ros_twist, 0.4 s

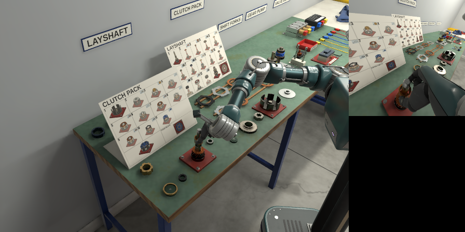R 602 42 122, 45 -10 -89, -20 -98 0, 19, tips 15 22 124, 15 68 125, 6 45 63, -10 42 56, -22 42 51. Base. Camera 610 920 930, 8 -78 -62, -100 -10 -1

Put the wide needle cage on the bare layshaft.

twist: {linear: {x: 0.000, y: 0.000, z: -0.082}, angular: {x: 0.00, y: 0.00, z: 0.00}}
gripper: {position: 0.005}
thumb: {thumb_x: -0.003, thumb_y: 0.003, thumb_z: 0.000}
index: {index_x: 0.000, index_y: 0.000, index_z: 0.000}
middle: {middle_x: 0.000, middle_y: 0.002, middle_z: 0.000}
ring: {ring_x: 0.001, ring_y: 0.004, ring_z: -0.001}
little: {little_x: 0.000, little_y: 0.000, little_z: 0.000}
cmd_vel: {linear: {x: 0.000, y: 0.000}, angular: {z: 0.000}}
